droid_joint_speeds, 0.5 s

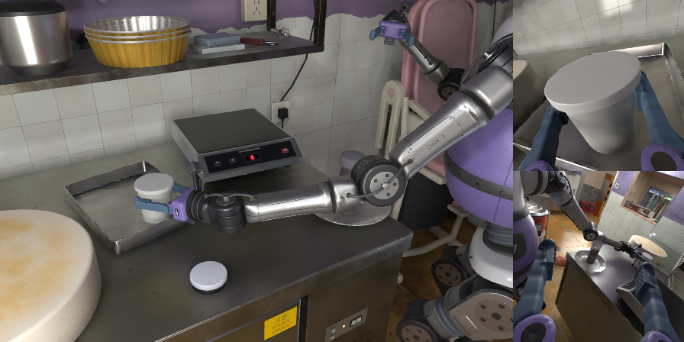R joints 45 20 -19 99 -59 87 -53, 423 -64 350, -38 92 -7, 92 38 11, 100. L joints 33 37 23 36 -72 33 -98, 643 713 79, 98 16 -8, 16 -99 0, 77. Torso joints 228. Camera -67 1215 581, 55 -69 -47, -78 -62 0

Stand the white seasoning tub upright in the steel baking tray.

[0.00, 0.00, 0.00, 0.00, 0.00, 0.00, 0.00, 0.00, 0.07, -0.02, 0.06, -0.18, 0.06, 0.06, -0.21, 0.28, 0.000]
